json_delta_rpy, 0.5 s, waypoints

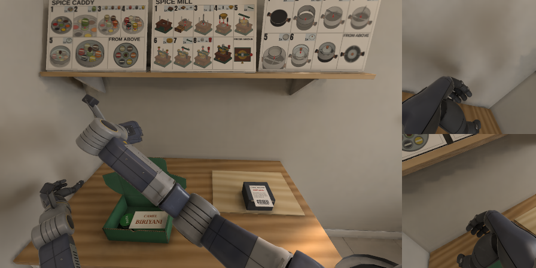R 703 79 391, 72 42 -56, 50 -87 0, 50, tips 15 14 125, 21 79 126, 4 79 125, -12 80 122, -27 82 109. L 698 297 217, 92 -30 -26, -31 -95 0, 50, tips 15 -14 124, 21 -79 125, 4 -79 126, -12 -80 122, -27 -82 109. Base. Camera 120 -30 673, 83 -29 -48, -33 -94 0

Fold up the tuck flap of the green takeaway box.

{"right": {"position": {"x": -0.1, "y": -1.4, "z": 0.1}, "rotation": {"roll": 0.1, "pitch": 0.0, "yaw": 0.0}, "thumb": {"thumb_x": 0.1, "thumb_y": 0.2, "thumb_z": -0.8}, "index": {"index_x": 0.0, "index_y": 0.2, "index_z": 0.0}, "middle": {"middle_x": -0.2, "middle_y": 0.3, "middle_z": 0.0}, "ring": {"ring_x": 0.0, "ring_y": -0.2, "ring_z": 0.0}, "little": {"little_x": -0.6, "little_y": -0.4, "little_z": -0.3}}, "left": {"position": {"x": -0.7, "y": -1.0, "z": 1.1}, "rotation": {"roll": 0.1, "pitch": 0.0, "yaw": 0.0}, "thumb": {"thumb_x": -0.6, "thumb_y": 0.3, "thumb_z": -0.2}, "index": {"index_x": 0.0, "index_y": -0.1, "index_z": 0.0}, "middle": {"middle_x": 0.0, "middle_y": 0.1, "middle_z": 0.0}, "ring": {"ring_x": 0.0, "ring_y": 0.9, "ring_z": 0.0}, "little": {"little_x": 0.0, "little_y": 0.2, "little_z": 0.0}}, "base": {"forward": -0.6, "left": 67.3, "turn_left": -6.2}}
